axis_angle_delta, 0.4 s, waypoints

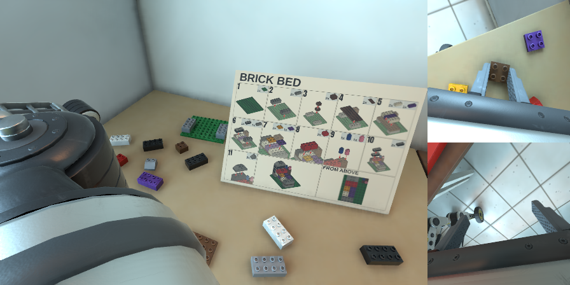R 378 -530 184, 0 0 -100, 0 -100 0, 110. L -12 569 22, -42 3 -91, 8 100 0, 30. Base. Head 54 40. Camera 89 69 470, 44 62 -65, 81 -58 0

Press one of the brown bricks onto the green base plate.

left position: 4.6 1.2 3.2; rotation: 0.00 -0.01 -1.00 12.2; gripper: 2.0
